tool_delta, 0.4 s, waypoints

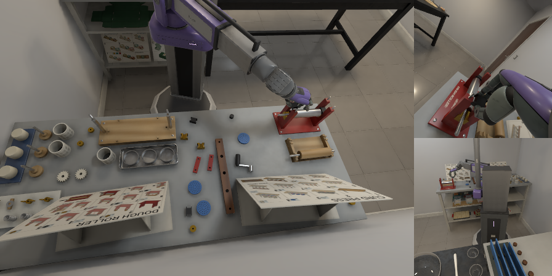R 435 677 504, 23 97 4, 97 -23 7, 20, tips 15 28 122, 21 62 123, 4 64 123, -13 83 120, -28 84 106. Base. Camera 1705, 6 90 43, 100 -7 0

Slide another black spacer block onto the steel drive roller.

R500503505520498500485t501506498i500497499m500498500r500500500l500500500 B500500500
